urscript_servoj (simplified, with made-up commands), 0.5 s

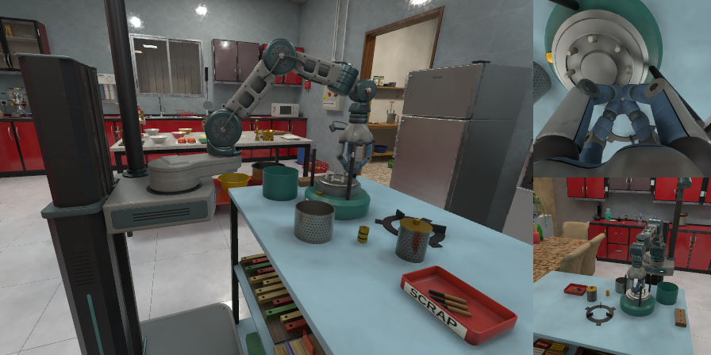R joints -16 29 31 83 0 66 9, 652 -52 151, 0 0 -100, 93 -38 0, 2, tips 0 -10 156, 11 0 156, 0 11 157, -10 0 157. Torso joints 579. Base. Camera 72 -758 374, 33 90 -29, 94 -34 2
servoj([-0.2865, 0.5125, 0.5467, 1.4429, -0.0025, 1.1512, 0.1617])
rq_move(252)
set_thumb([0.000, -0.010, 0.156])
set_index([0.011, 0.000, 0.156])
set_middle([0.000, 0.011, 0.157])
set_ring([-0.010, 0.000, 0.157])
set_torso([0.579])
set_base([0.000, 0.000, 0.0000])

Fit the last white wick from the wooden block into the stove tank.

servoj([-0.2903, 0.5180, 0.5613, 1.4663, -0.0035, 1.1134, 0.1612])
rq_move(255)
set_thumb([0.000, 0.000, 0.150])
set_index([-0.008, 0.000, 0.145])
set_middle([0.002, -0.008, 0.145])
set_ring([0.008, 0.000, 0.146])
set_base([0.000, 0.000, -0.0003])
